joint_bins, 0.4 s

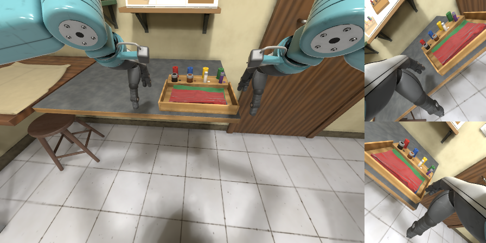R joints 120 43 -73 117 70 -96 70, 576 -162 135, 0 0 -100, 100 -1 0, 96, tips 15 -12 123, 21 106 124, 4 106 126. L joints 131 43 -87 115 75 -88 72, 578 152 136, 0 0 -100, -100 1 0, 96, tips 15 12 123, 21 -106 124, 4 -106 125. Torso joints 84. Base. Head 4 46. Camera 259 5 352, 69 5 -72, 7 -100 0

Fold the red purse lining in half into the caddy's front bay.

128 128 128 128 128 128 128 255 128 128 128 128 128 128 128 128 128 128 128 128 128 127 128 128 255 128 128 128 128 128 128 128 128 128 128 93 129 128 128 128
